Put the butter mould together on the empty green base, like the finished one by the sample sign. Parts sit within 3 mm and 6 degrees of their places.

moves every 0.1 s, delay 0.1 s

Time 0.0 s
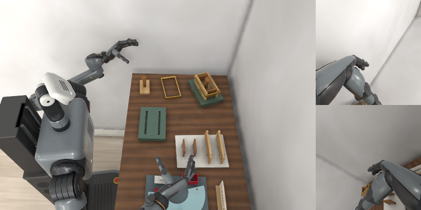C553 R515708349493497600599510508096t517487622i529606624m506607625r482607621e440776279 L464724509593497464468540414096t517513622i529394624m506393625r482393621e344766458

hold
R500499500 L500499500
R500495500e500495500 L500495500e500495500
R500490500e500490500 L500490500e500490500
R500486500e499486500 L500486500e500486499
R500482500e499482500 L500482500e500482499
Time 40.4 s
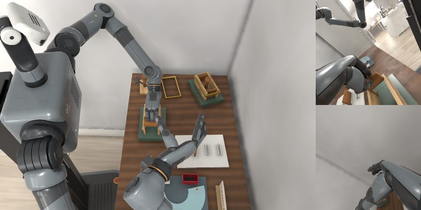C553 R515644349493497600599510508096t517487622i529606623m506607625r482607621e440712279 L493756426503598480504520598002t517462623i524443624m506444624r487458557e437669507

L502503494508502502500
L502503495508502501500
L501503496507501500500
L500503496505501500500
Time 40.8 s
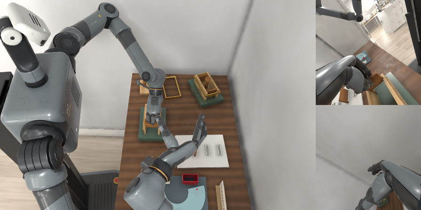C553 R515644349493497600599510508096t517487622i529606623m506607625r482607621e440712279 L493758424500600492505508600002t517462623i524443624m506444624r487458557e442668504

L500501498503500500500
hold
hold
hold
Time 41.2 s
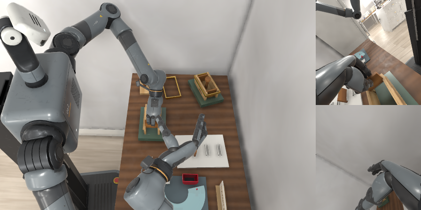C553 R515644349493497600599510508096t517487622i529606623m506607625r482607621e440712279 L493758424500600495505505600002t517462623i524444624m506444624r487458557e443668504

L501507500
L501514500501499499500
L500518499
L499518500
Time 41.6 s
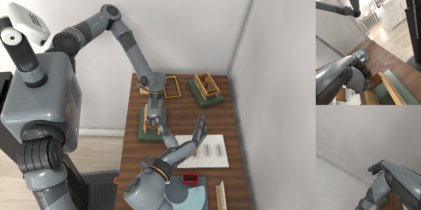C553 R515644349493497600599510508096t517487622i529606623m506607625r482607621e440712279 L494763424501600496504504600002t517462623i524444624m506444624r487458557e444671503

L499515500
L500512500e504504497
L500508501
L500505500
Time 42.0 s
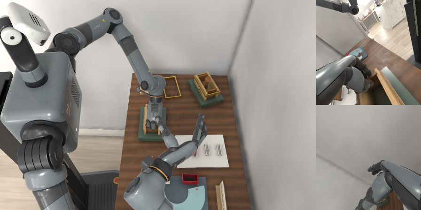C553 R515644349493497600599510508096t517487622i529606623m506607625r482607621e440712279 L494769424501600496504504600002t517462623i524443624m506444624r487458557e446673502

L500503500
hold
hold
hold
Lt504476490i499514494m500512494r500499500
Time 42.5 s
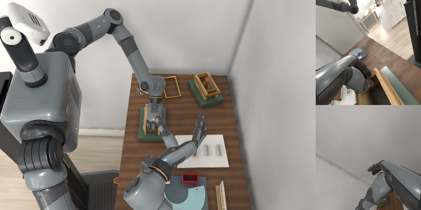C553 R515644349493497600599510508096t517487622i529606623m506607625r482607621e440712279 L494769424501600496504504600002t517462623i524444624m506444624r487458556e446674502

L500500501t501492497i500505498m500504498
L500499501t500501500i500499500m500499500r500501500
L500497501t500501500i500499500m500499500r500501500
L500490500t500501500i500498500m500498500
L500484500t500502500i500498500
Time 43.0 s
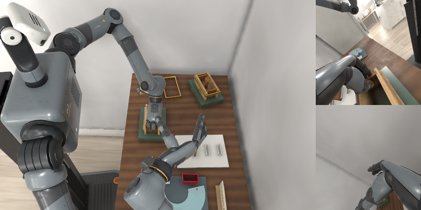C553 R515644349493497600599510508096t517487622i529606623m506607625r482607621e440712279 L494767424501600496504504600006t517464623i525441625m506442625r487459557e445672502

L503482498500496498500t500506500i501495500m500495500r500500502
L508484496500492495500t500512500i501489500m500489500r500501505
L512490494499488492500t500512500m500489500r500502506
L515494493498485490500t500508500m500492500r500501506
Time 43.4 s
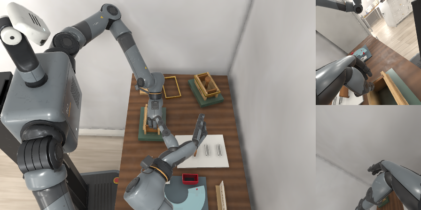C553 R515644349493497600599510508096t517487622i529606623m506607625r482607621e440712279 L497761422508600496493505600025t516474623i525432624m506432624r487460561e443668504

L516496491496484489500i500497500r500500505e483514507
L516497489494483488500e473537506
L517497489493482488500r500500503e466552502
L521498489492479488500e462563494
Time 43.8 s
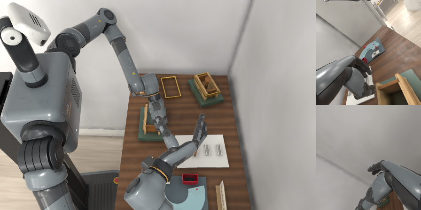C553 R515644349493497600599510508096t517487622i529606623m506607625r482607621e440712279 L505759418526596493470515594032t516477623i526429624m506429625r487460566e434681506

L526499488490476489500e460572482
L529500488489475493500
L531501488489474498500
L533502487489473500500
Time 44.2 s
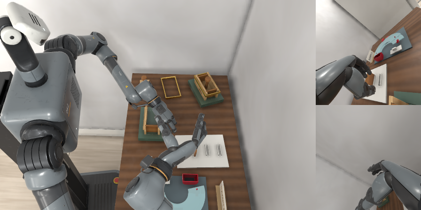C553 R515644349493497600599510508096t517487622i529606623m506607625r482607621e440712279 L518759412537592490441532574032t516477623i526429624m506429625r487460567e421710494

L532503487489473501500
L531504487491473504500
L531505487493474509500
L530505487495476513500
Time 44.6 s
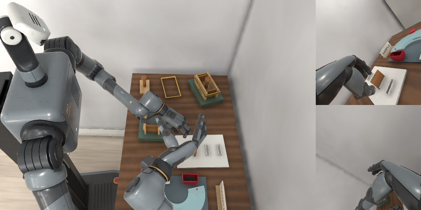C553 R515644349493497600599510508096t517487622i529606623m506607625r482607621e440712279 L531760407534594491415535540032t516477623i526429624m506429625r487460567e420729470

L530506487497477515500
L528508488500477516500e537501457
L525510487502479516500e543491468
L519511490503483513500e540486480
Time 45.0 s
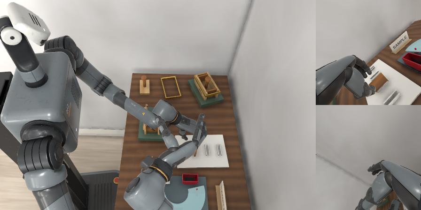C553 R515644349493497600599510508096t517487622i529606623m506607625r482607621e440712279 L543764401514599497401514508032t516477623i526429624m506429625r487460567e436729452

L513513493503488509500e531486488
L507512497502493505500e519491496
L502507499e509495502
L500504501e503498504
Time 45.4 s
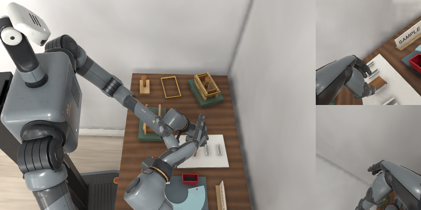C553 R515645348493497600599510508096t517487622i529606623m506607625r482607621e440712279 L547768400505600501400505496032t516477623i526429624m506429625r487460567e446725450

hold
hold
hold
L499503501t500499500i500501500m500502500
L499506501t500496500i500504500m500505500
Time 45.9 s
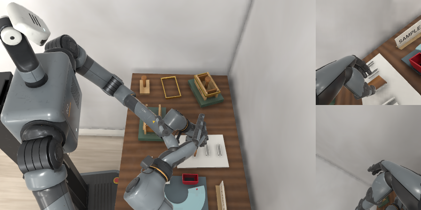C553 R515644349493497600599510508096t517487622i529606623m506607625r482607621e440712279 L547769400505600501400505496032t516477623i526429624m506429625r487460567e446725450

L499510501
L499511501t500496500i500504500m500505500e502498503
L499510501t500497500i500504500m500505500e502498504
L501506501t500497500i500504500m500505500
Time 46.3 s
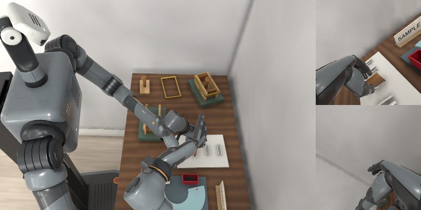C553 R515644349493497600599510508096t517487622i529606623m506607625r482607621e440712279 L546773400505600501400505496023t517473623i525433624m506435625r487460567e446724451

L500503500t500497500i500504500m500505500
Lt500497500i500505500m500505500
Lt500496500i500504500m500505500
Lt500496500i500505500m500505500
